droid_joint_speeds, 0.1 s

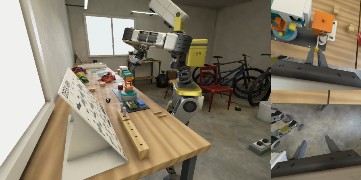R joints 90 86 -69 117 -80 109 -15, 330 -390 267, 0 0 -100, 74 -68 0, 64. L joints 101 -10 -104 94 -101 95 137, 387 -66 161, 41 27 -87, 56 -83 1, 14. Torso joints 437. Base. Camera 145 938 352, 19 -93 -32, -98 -20 -1

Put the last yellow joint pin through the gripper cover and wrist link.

[0.00, 0.00, 0.00, 0.00, 0.00, 0.00, 0.00, 0.42, 0.00, 0.06, -0.02, 0.00, -0.02, -0.02, -0.05, 1.00, 0.000, 0.000, 0.000, 0.00]
